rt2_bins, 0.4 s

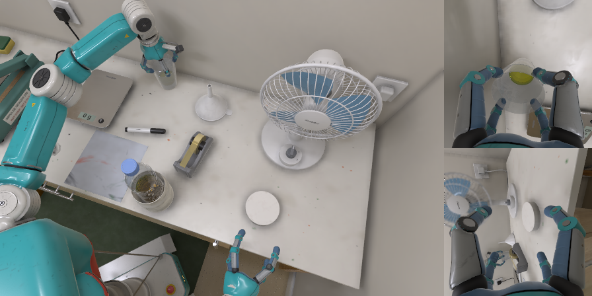R 537 -74 961, 76 58 -31, -60 42 -68, 108, tips 0 -61 123, 61 0 123, 0 61 123, -61 0 123. L 547 571 971, 12 8 -99, 3 -100 -8, 67, tips 0 40 123, 41 0 123, 0 -40 123, -40 0 121. Camera 453 -73 1660, 18 37 -91, 89 -45 -1

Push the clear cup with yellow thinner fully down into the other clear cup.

0 128 128 128 128 128 128 36 128 128 128 128 128 128 128 128 128 128 128 128 128 128 140 128 128 128 149 128 133 129 137 128 131 128 120 131 119 128 130
